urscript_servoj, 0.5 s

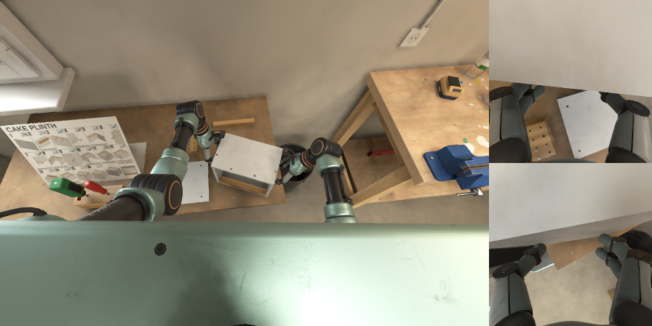R joints 1 2 85 30 -85 22, 432 -142 125, 3 47 -88, 92 -37 -16, 78, tips 0 -46 146, 12 50 147, -12 47 147. L joints 28 -6 53 12 -91 -7, 510 118 131, -19 -28 -94, -97 18 15, 79, tips 0 48 146, 12 -49 147, -12 -48 147. Torso joints 914. Base. Camera 119 0 893, 42 0 -91, 1 -100 0
servoj([0.0186, 0.0355, 1.4909, 0.5251, -1.4810, 0.3792]) # right
rq_move(97) # right
set_thumb([0.000, -0.046, 0.146]) # right
set_index([0.012, 0.050, 0.147]) # right
set_middle([-0.012, 0.047, 0.147]) # right
servoj([0.4822, -0.1001, 0.9226, 0.2045, -1.5869, -0.1186]) # left
rq_move(95) # left
set_thumb([0.000, 0.048, 0.146]) # left
set_index([0.012, -0.049, 0.147]) # left
set_middle([-0.012, -0.048, 0.147]) # left
set_torso([0.914])
set_base([0.000, 0.000, 0.0000])

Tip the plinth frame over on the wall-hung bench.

servoj([-0.1262, -0.0250, 1.6946, 0.4618, -1.3006, 0.2010]) # right
rq_move(139) # right
set_thumb([0.000, -0.041, 0.145]) # right
set_index([0.012, 0.042, 0.147]) # right
set_middle([-0.012, 0.042, 0.147]) # right
servoj([0.1399, -0.1081, 1.4405, 0.2983, -1.4829, -0.1322]) # left
rq_move(87) # left
set_thumb([0.000, 0.054, 0.146]) # left
set_index([0.012, -0.044, 0.147]) # left
set_base([0.000, 0.000, -0.0002])
